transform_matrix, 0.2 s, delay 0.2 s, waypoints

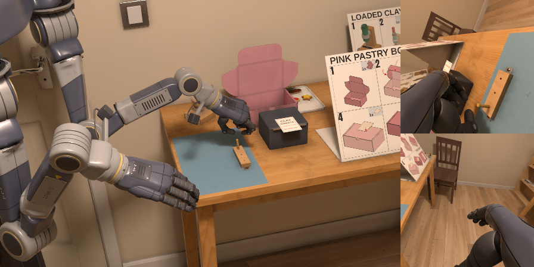R 410 -220 202, 12 43 -89, 99 -12 8, 96, tips 15 -12 123, 21 106 124, 4 106 125, -13 107 122, -28 104 102. L 549 245 61, 10 35 -93, -99 17 -4, 7, tips 17 -31 106, 18 -63 108, 6 -43 74, -10 -41 66, -21 -39 60. Base. Camera 586 -1042 828, -10 86 -51, 99 7 -7
right matrix: 0.074 0.990 0.124 0.410 0.893 -0.121 0.434 -0.220 0.445 0.078 -0.892 0.202; gripper: 0.096; thumb: 0.015 -0.012 0.123; index: 0.021 0.106 0.124; middle: 0.004 0.106 0.125; ring: -0.013 0.107 0.122; little: -0.028 0.104 0.102
left matrix: -0.140 -0.985 0.100 0.549 -0.922 0.166 0.348 0.245 -0.360 -0.044 -0.932 0.061; gripper: 0.007; thumb: 0.017 -0.031 0.106; index: 0.018 -0.063 0.108; middle: 0.006 -0.043 0.074; ring: -0.010 -0.041 0.066; little: -0.021 -0.039 0.060
base: 0.000 0.000 0.000

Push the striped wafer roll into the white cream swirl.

right matrix: 0.074 0.989 0.125 0.410 0.893 -0.121 0.434 -0.219 0.444 0.080 -0.892 0.203
left matrix: -0.139 -0.985 0.107 0.549 -0.917 0.169 0.363 0.243 -0.375 -0.048 -0.926 0.057; thumb: 0.018 -0.031 0.106; middle: 0.006 -0.043 0.075; little: -0.022 -0.039 0.060
